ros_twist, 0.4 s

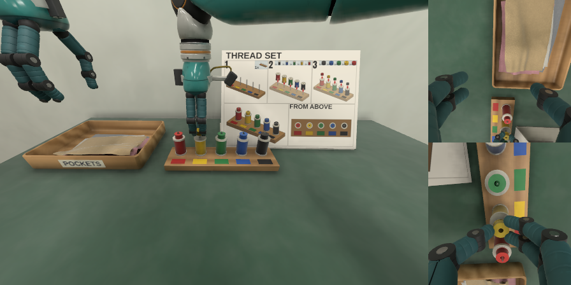R 521 60 98, 0 1 -100, -100 -4 0, 11, tips 0 -15 145, 12 13 147, -12 13 147. L 476 296 203, 1 -1 -100, 100 4 1, 79, tips 0 49 146, 12 -48 147, -12 -48 147. Base. Head 3 32. Camera 198 5 258, 85 5 -53, 5 -100 0

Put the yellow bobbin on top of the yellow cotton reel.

right_twist: {linear: {x: 0.000, y: 0.001, z: -0.023}, angular: {x: 0.00, y: 0.00, z: 0.00}}
right_gripper: {position: 0.000}
right_thumb: {thumb_x: 0.000, thumb_y: 0.000, thumb_z: 0.000}
right_index: {index_x: 0.000, index_y: 0.000, index_z: 0.000}
right_middle: {middle_x: 0.000, middle_y: 0.000, middle_z: 0.000}
left_twist: {linear: {x: 0.000, y: 0.000, z: 0.000}, angular: {x: 0.00, y: 0.00, z: 0.00}}
left_gripper: {position: 0.080}
left_thumb: {thumb_x: 0.000, thumb_y: 0.000, thumb_z: 0.000}
left_index: {index_x: 0.000, index_y: 0.000, index_z: 0.000}
left_middle: {middle_x: 0.000, middle_y: 0.000, middle_z: 0.000}
cmd_vel: {linear: {x: 0.000, y: 0.000}, angular: {z: 0.000}}
head: {pan: 0.00, tilt: 0.00}
